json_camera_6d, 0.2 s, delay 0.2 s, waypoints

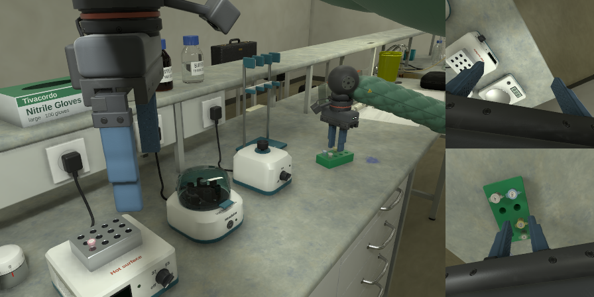R 361 -9 1073, 3 92 38, -50 -32 81, 27. L -78 15 325, 3 92 39, 6 38 -92, 110. Camera 465, -3 -92 -39
{"right": {"position": [0.361, -0.009, 1.073], "rotation": [-0.868, 0.213, -0.449, -0.496, -0.320, 0.807], "gripper": 0.027}, "left": {"position": [-0.078, 0.015, 0.325], "rotation": [0.998, -0.047, 0.040, 0.055, 0.383, -0.922], "gripper": 0.110}}

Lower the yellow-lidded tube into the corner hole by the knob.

{"right": {"position": [0.361, -0.003, 1.075], "rotation": [-0.868, 0.214, -0.448, -0.495, -0.321, 0.807], "gripper": 0.027}, "left": {"position": [-0.079, 0.015, 0.325], "rotation": [0.998, -0.046, 0.041, 0.055, 0.384, -0.922], "gripper": 0.110}}
